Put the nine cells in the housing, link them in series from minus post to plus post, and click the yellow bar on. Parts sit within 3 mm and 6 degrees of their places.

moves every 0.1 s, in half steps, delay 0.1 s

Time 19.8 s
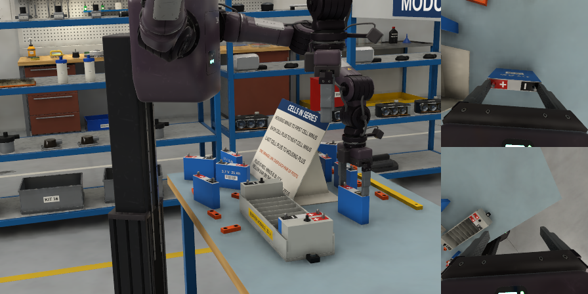C514 R549562539500600500479500402110e475485534 L589642662500600500539500408096e560535720

L498498501500500500490
L498498501500500500490
L498498501500500500490
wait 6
L492468498
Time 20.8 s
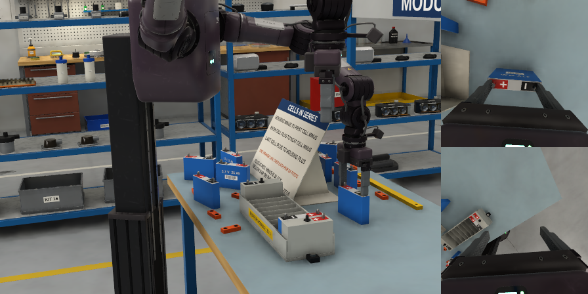C514 R549562540500600500479500402110e475485534 L589642662500600500539500408095e560535720

L482438489500492500500
L459430461498466499500
L432440439500440500500e505492474
L421450427500428500500e507496454
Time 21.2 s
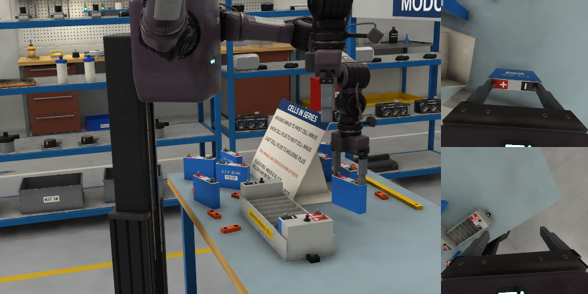C514 R549562540500600500479500402110e475486534 L580629654500600500561500421095e561532719

L420456423500426500500e508476444
L420462425499426502500e508464429
Re510500503 L419462427499426502500e503456424
L419460427500426500500e498456420
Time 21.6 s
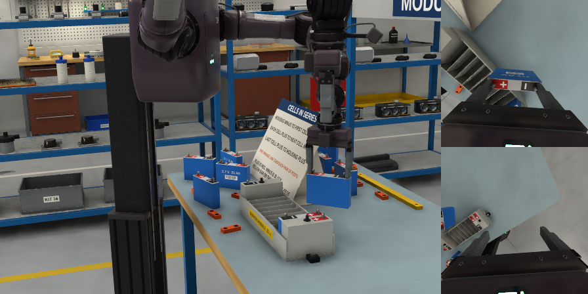C514 R549562539500600500479500402110e475485534 L563621637499600500594501466095e562525705

Re510498503 L421460429500426500500e491456416
L426466433498430499500e486462421
L432478439498440499500e481472424
L448500456500458500500e484496441
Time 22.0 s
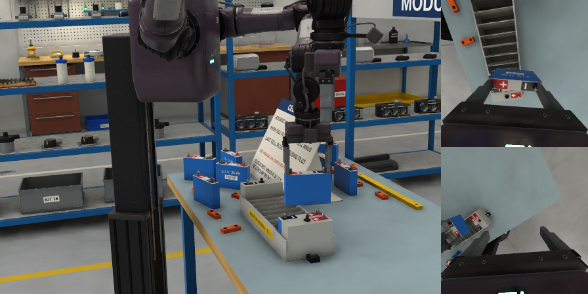C514 R549562539500600500479500402110e475485534 L547615621500600500599500517095e559517688

L467520472500476500500e489516459
L482536489e493526475
Re506500502 L493538496e494526484
L495522503e498516491
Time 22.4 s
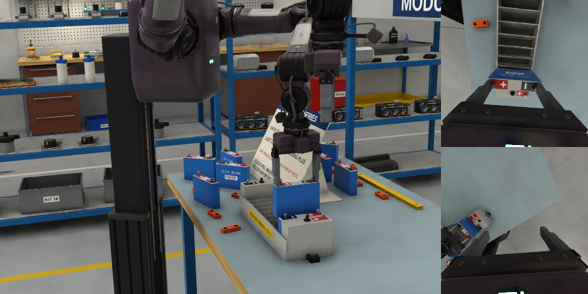C514 R549562540500600500479500402110e475485534 L542623617500600500596500527095e557522682

L498504501
L497498503
hold
hold
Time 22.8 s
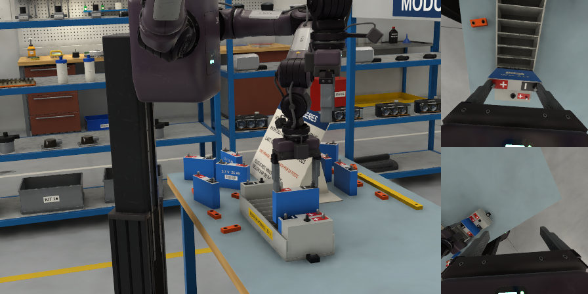C514 R549562539500600500479500402110e475485534 L542624616500600500596500527095e557523681

hold
L501500502
L502504501
L500508500
